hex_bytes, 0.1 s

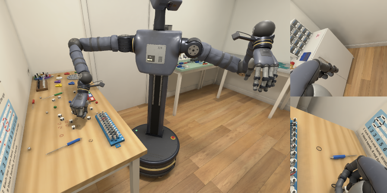R -326 477 640, 0 100 -7, -9 -7 -99, 0, tips 17 41 107, 20 51 108, 6 44 67, -10 42 59, -22 40 54. L 448 210 547, 0 100 0, 25 0 97, 96, tips 15 12 123, 21 -106 124, 4 -106 125, -13 -107 122, -28 -104 102. Base. Camera 530, 1 47 89, 100 -3 0

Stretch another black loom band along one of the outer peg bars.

85782A7E8800800800FE6800800800800800800800800800800800800800800800800800800800800800000800800800800800800800800800800800800800800800800800800
